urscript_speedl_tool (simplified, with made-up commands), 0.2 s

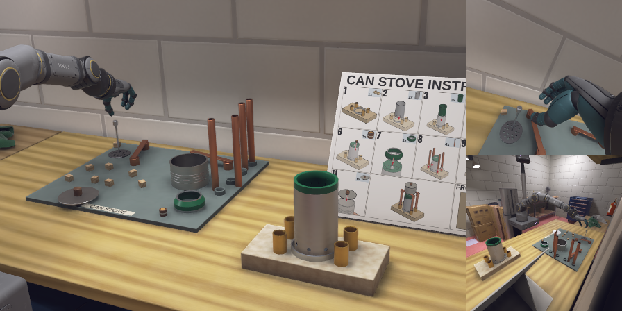R -312 423 1457, -16 87 47, 69 -24 68, 30, tips 13 18 105, 18 61 105, 3 61 105. Base. Camera 573, -2 36 93, 100 5 0

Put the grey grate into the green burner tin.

speedl(in_tool([0.017, 0.000, 0.047, 0.00, 0.06, -0.07]), a=5)
rq_move(159)
set_thumb([0.000, 0.000, 0.000])
set_index([0.000, 0.000, 0.000])
set_middle([0.000, 0.000, 0.000])
set_base([0.000, 0.000, 0.00])
